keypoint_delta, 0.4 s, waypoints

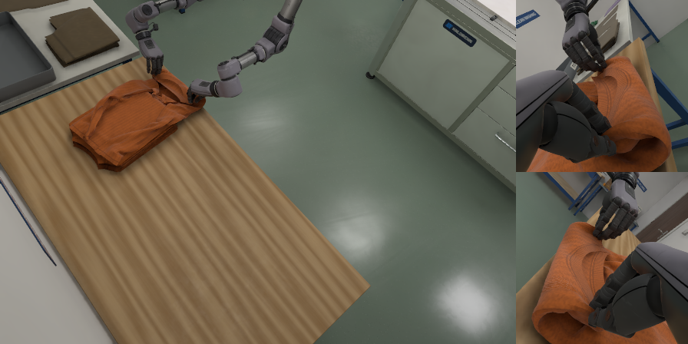R -232 1295 1300, 7 95 -30, 64 -27 -72, 0, tips 14 38 125, 21 50 126, 5 51 127, -11 47 122, -28 49 110. L -58 1294 1167, -30 95 1, 83 27 -49, 1, tips 14 -37 126, 21 -53 126, 5 -53 128, -11 -48 122, -28 -48 109. Base. Camera 1362, 14 84 53, 99 -16 0

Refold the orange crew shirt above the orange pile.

R493503487504502513505503513t504533485i499483492m500487493r500500500l500500500 L490503491508501508515505504t505464484i499520491m500515492r501501500l500500500
